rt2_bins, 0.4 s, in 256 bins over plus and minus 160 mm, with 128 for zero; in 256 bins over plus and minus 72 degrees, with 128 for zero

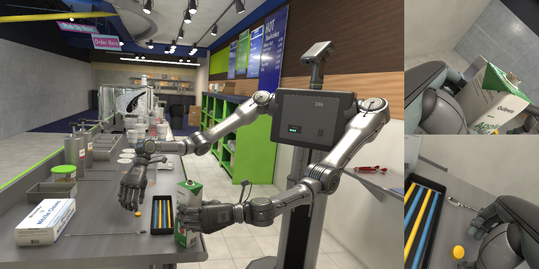R 794 -483 53, 0 0 -100, 90 43 0, 46, tips 18 24 148, 25 87 149, 5 88 149, -14 89 145, -33 91 130. L 794 -208 138, -15 -96 -25, -99 16 -1, 61, tips 18 -17 148, 25 -95 149, 5 -96 149, -15 -96 145, -33 -106 130. Camera 1430 272 559, -80 -56 -19, -58 81 6

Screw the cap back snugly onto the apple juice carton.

0 128 128 128 128 128 128 153 128 128 128 128 128 128 128 128 128 128 128 128 128 128 128 128 128 128 128 128 128 152 128 128 128 128 128 128 128 128 128 128 128 128 128 128 128
